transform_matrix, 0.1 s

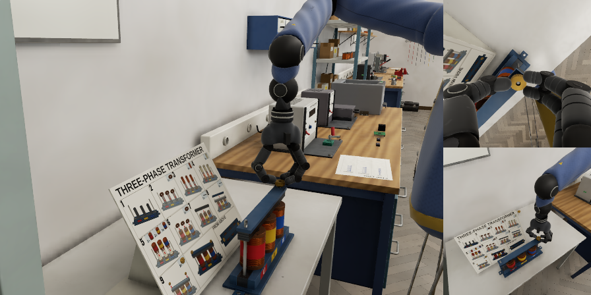R 533 -50 168, 0 0 -100, -67 -75 0, 19, tips 0 -21 158, 15 19 159, -15 22 161. Base. Camera 64 910 551, 55 -79 -26, -82 -57 1
matrix: 0.745 -0.667 -0.005 0.533 -0.667 -0.745 0.002 -0.050 -0.005 0.002 -1.000 0.168; gripper: 0.019; thumb: 0.000 -0.021 0.158; index: 0.015 0.019 0.159; middle: -0.015 0.022 0.161
base: 0.000 0.000 0.000

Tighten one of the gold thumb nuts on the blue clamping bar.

matrix: 0.393 -0.919 -0.005 0.534 -0.919 -0.393 0.005 -0.049 -0.007 0.002 -1.000 0.167; gripper: 0.004; thumb: 0.000 -0.015 0.155; index: 0.015 0.013 0.156; middle: -0.015 0.012 0.156
